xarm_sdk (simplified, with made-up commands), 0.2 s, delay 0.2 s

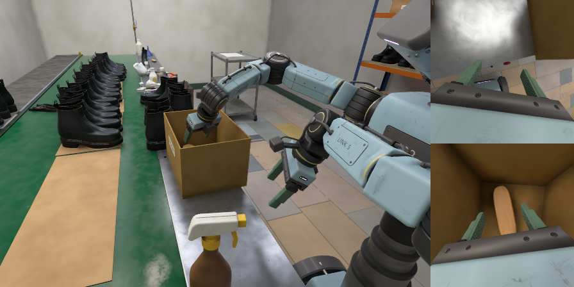R 522 -430 936, 21 -46 -86, -90 -43 1, 77. L 372 -80 947, 37 -26 -89, -32 -94 14, 85. Camera 626 376 1340, -19 -86 -47, -98 20 2
right.set_servo_cartesian([521.8, -430.4, 935.7, 179.7, -30.5, -64.6])
right.set_gripper_position(591)
left.set_servo_cartesian([371.7, -80.4, 946.6, 170.8, -25.3, -15.1])
left.set_gripper_position(656)

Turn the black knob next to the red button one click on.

right.set_servo_cartesian([521.8, -430.0, 1020.7, 179.5, -30.6, -64.9])
right.set_gripper_position(769)
left.set_servo_cartesian([338.1, -106.8, 886.1, 162.4, -39.1, -17.2])
left.set_gripper_position(579)
